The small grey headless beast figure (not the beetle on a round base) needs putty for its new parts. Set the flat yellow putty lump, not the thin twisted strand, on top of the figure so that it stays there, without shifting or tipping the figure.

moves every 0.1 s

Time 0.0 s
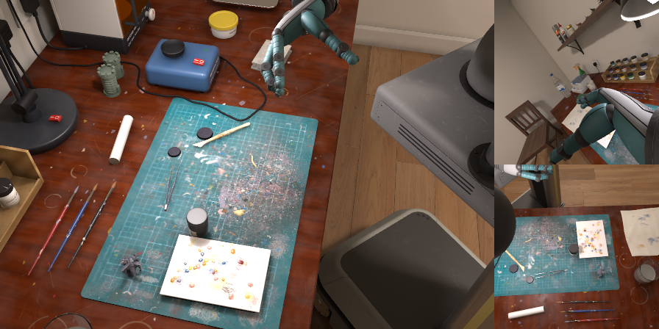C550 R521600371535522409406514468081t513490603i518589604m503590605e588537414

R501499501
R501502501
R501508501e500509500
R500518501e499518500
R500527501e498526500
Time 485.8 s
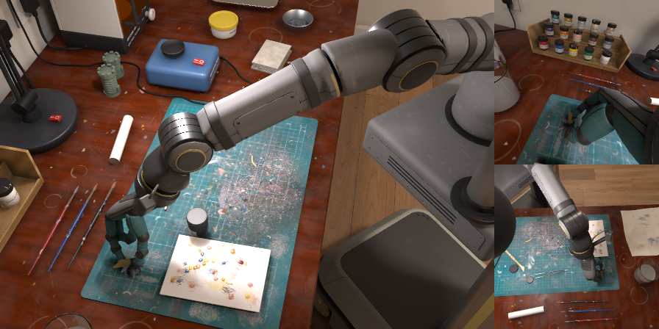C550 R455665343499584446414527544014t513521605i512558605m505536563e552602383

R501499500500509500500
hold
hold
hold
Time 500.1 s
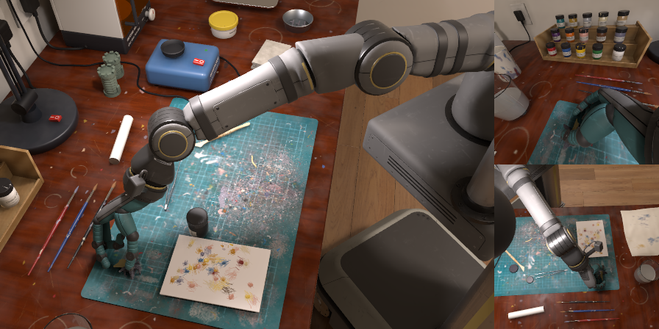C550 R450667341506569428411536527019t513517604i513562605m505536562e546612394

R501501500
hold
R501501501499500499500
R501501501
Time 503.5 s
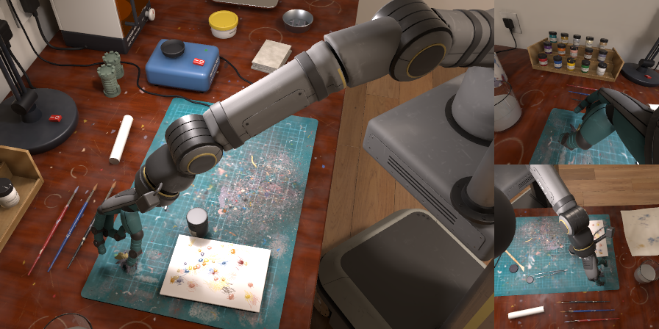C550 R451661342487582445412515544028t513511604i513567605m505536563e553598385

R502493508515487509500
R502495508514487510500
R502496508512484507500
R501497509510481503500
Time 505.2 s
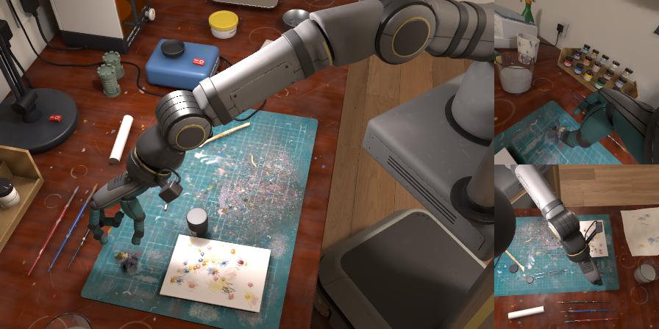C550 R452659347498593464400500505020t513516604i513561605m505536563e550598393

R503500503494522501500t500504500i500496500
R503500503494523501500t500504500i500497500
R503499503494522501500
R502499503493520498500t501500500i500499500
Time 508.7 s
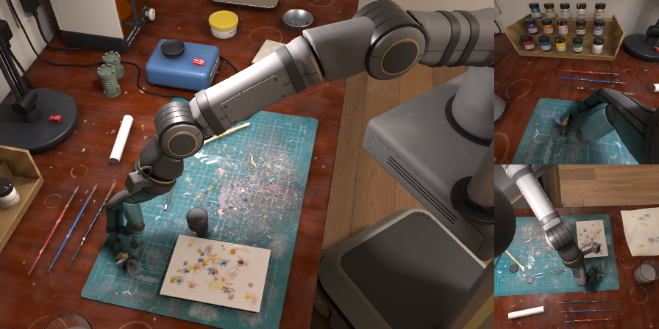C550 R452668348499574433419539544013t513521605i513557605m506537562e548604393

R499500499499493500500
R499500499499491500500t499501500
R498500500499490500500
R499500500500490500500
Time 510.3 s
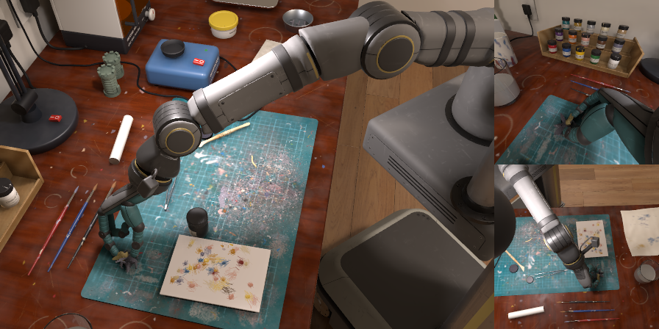C550 R452668347506580440406525525012t512522604i513557605m506537562e547605395

hold
R501499501502499503500
R501498500504498505500
R502498500506497507500
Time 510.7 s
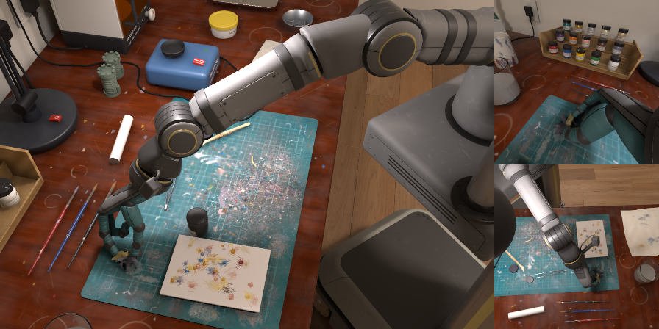C550 R452668347504581442405522524012t512522604i513557605m506537562e548604394

R501498499506497508500t499501500
R501497499507497508500
R502498499506497508500
R502497499506497508500
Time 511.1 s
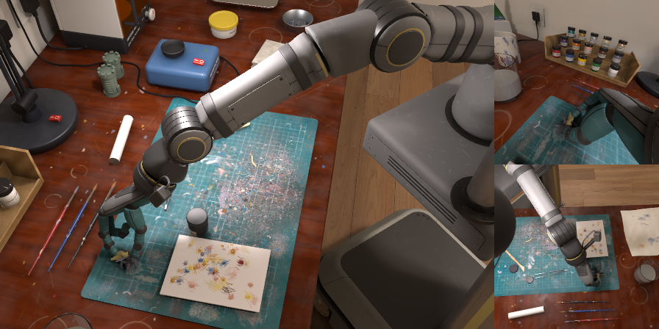C550 R452667347499586448403512522012t512522604i513557605m506537562e549601393

R502498500505498508500t500501501
R502497499505498508500
R501498500505498507500
hold
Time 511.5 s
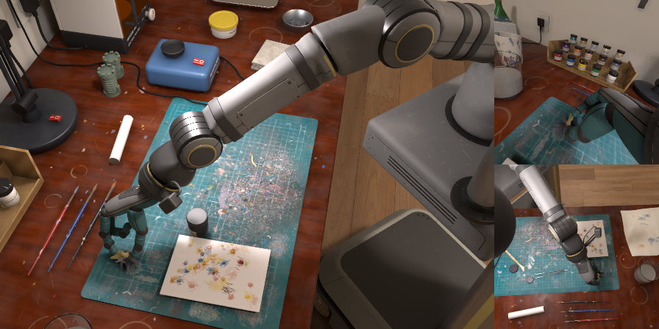C550 R452667347493588453402503520012t512522605i513557605m506537562e551597391

R500499501502499503500
Rt500500499
hold
hold
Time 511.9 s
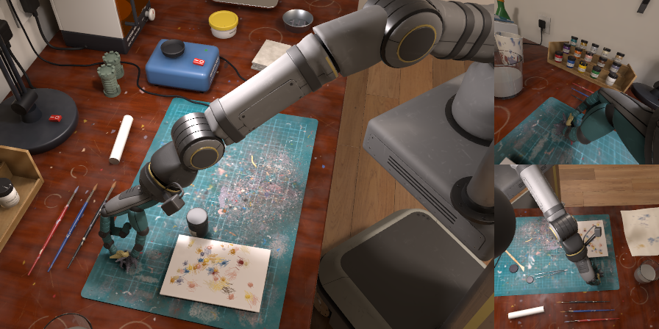C550 R452667347492588454402501520012t513522604i513557605m506537562e551597391

hold
hold
R501499500501500503500
R502499499503499505500
R502498498504499508500
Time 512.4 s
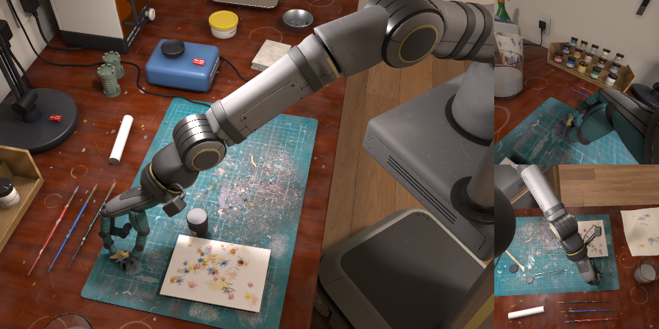C550 R452667347490589455402499520012t513522604i513557605m506537562e551596390

R502498499505499509500
R502498499504500509500
R503498499504500509500
R503498499504500509500t501499500
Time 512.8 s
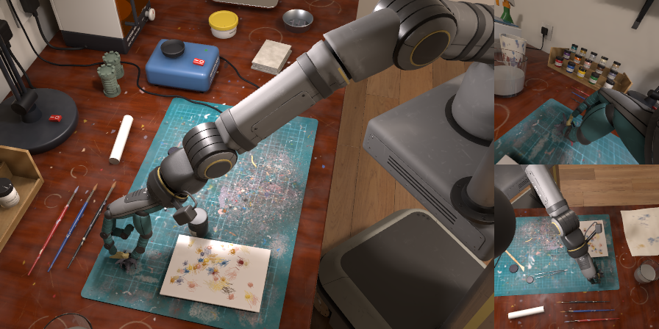C550 R452666346482589459402489519012t513522604i513557605m506537562e554594386

R502497499504500509500
R502497499504500509500t500499500
R502497499504499508500
hold
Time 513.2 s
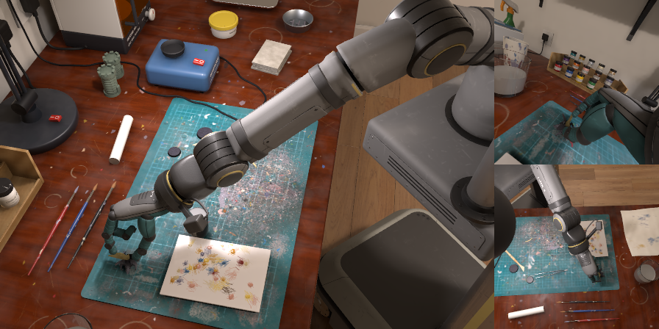C550 R453666346473589463404479518013t513521604i513557605m506537562e557593380

hold
hold
R501500501500500501500
hold
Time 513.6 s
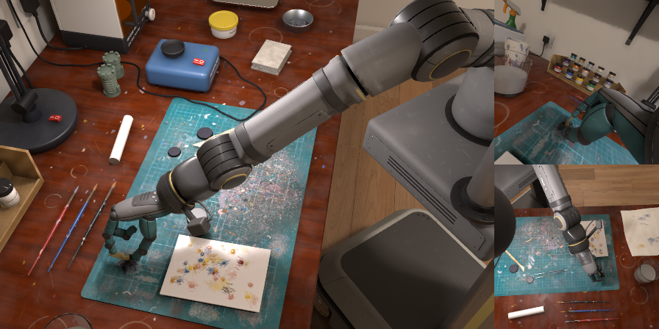C550 R453666346471589464404476517013t513521604i513557605m506537562e558593379

hold
hold
R500499501500501501500
R501499501500501502500
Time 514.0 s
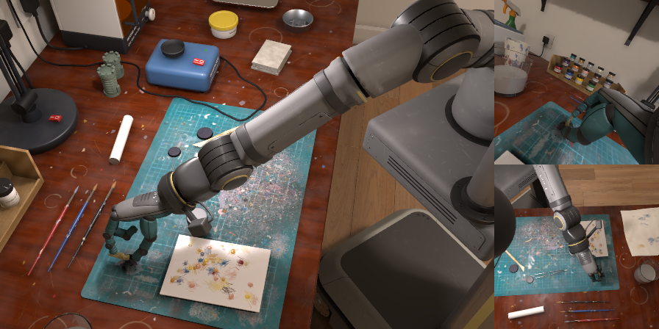C550 R453666346470589464405475517013t513521604i513557605m506537562e558593378

R502500500500501503500
R502500500500501503500
R502500500500501504500
R501500501500501504500
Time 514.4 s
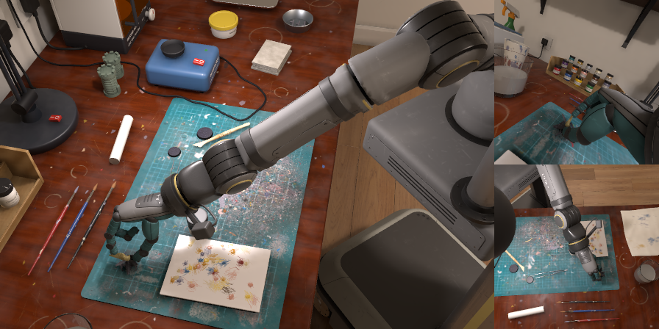C550 R453666345467588465406472518013t513521604i513557605m506537562e560594376

R502500501500501504500
R501500501500501504500
R501500501
hold
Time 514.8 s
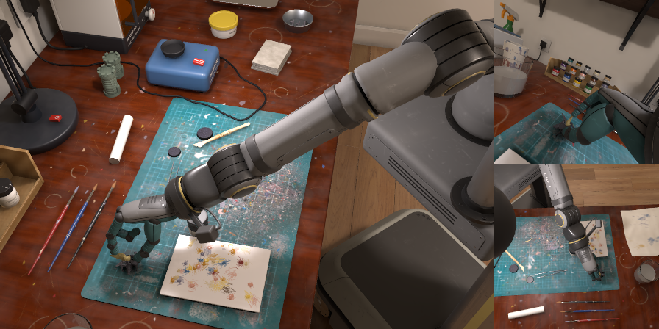C550 R453666345463586465407468519013t513521604i513557605m506537562e561595373

hold
hold
R501499501500498500500
R501499500501495500500
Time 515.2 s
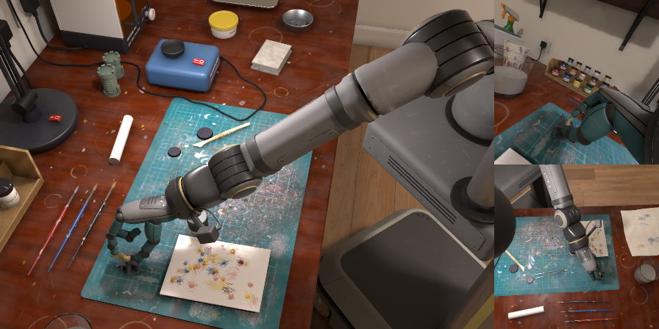C550 R453666345463586465407468518013t513521604i513557605m506537562e561595373

R500499500501493499500
R500499500501492499500
R500499500501491499500
R500498499501491500500
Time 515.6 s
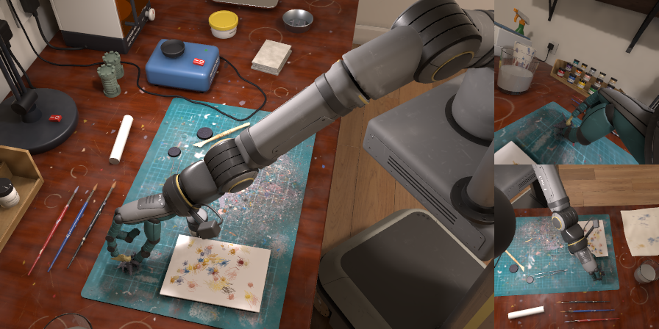C550 R454666345467587464406469509013t513521604i513557605m506537562e558593378

R500498499501491500500
R500498499501491499500
R501499500501491499500
R500498500500491499500
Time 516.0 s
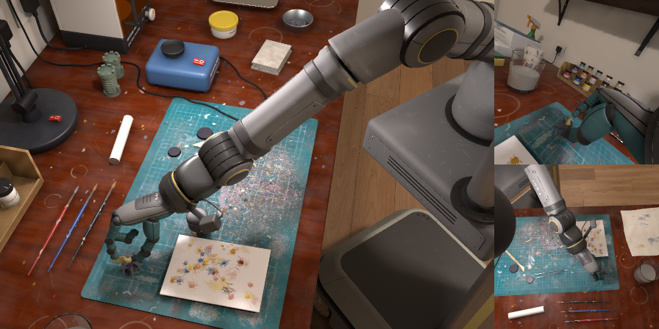C550 R454666344472588462405469500013t513521604i513557605m506537562e555592385

R501499500500491499500
R500498500500491499500
hold
R500498501500496500500
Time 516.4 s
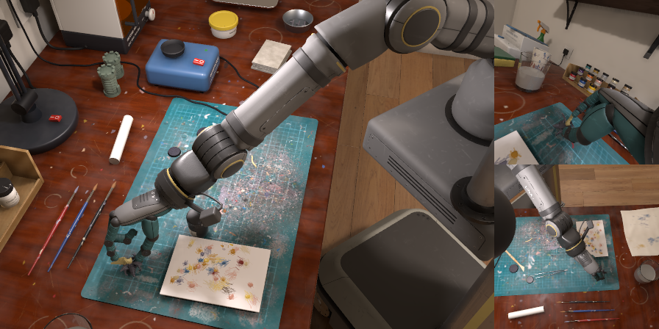C550 R454666344476588460405470492013t513521604i513557605m506537562e552593393

hold
hold
hold
hold
hold
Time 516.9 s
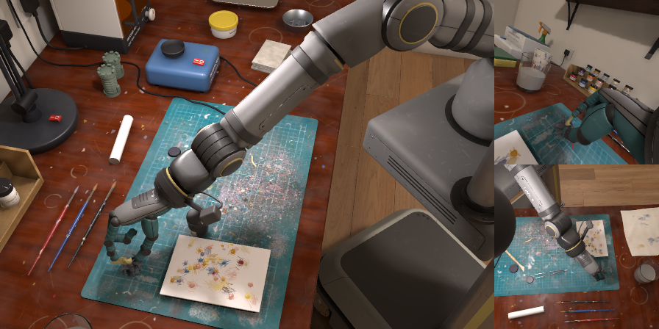C550 R454666344476588460405470491013t513521604i513557605m506537562e551593395

R501499500501500497500
R500499500502500494500
R500499500502499491500
R499497501502497490500
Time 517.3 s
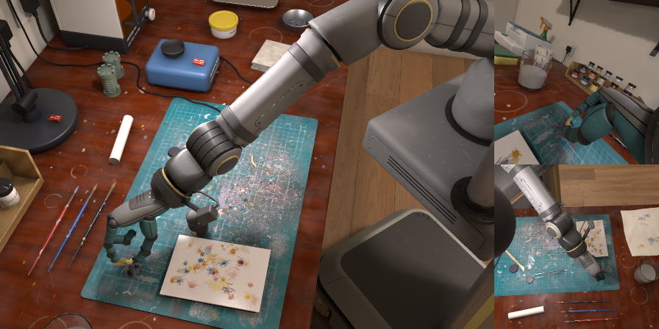C550 R454666344482590461403476490013t513521604i513557605m506537562e550594397

R499497502502495490500e488519528
R499496503502494491500
R498496504501493492500
R498496504501492494500
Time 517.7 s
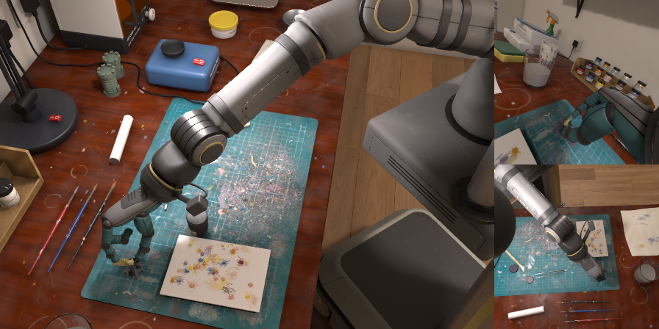C550 R454666344494593463402486483013t513521604i513557605m506537562e547600404

R499497504501491495500
R499498504501492496500
R500499503500494497500
hold
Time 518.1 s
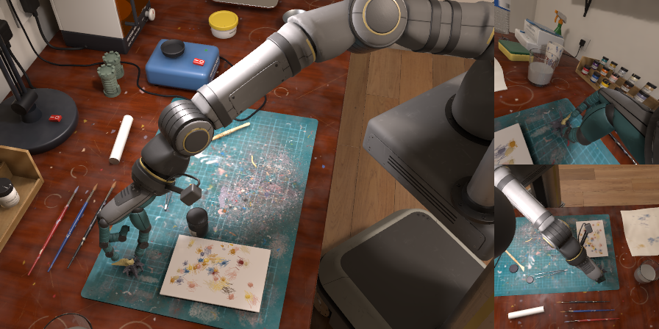C550 R454665345501593463404491475013t513521604i513557605m506537562e545606407

hold
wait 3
R500499501
R500498502
R500498503
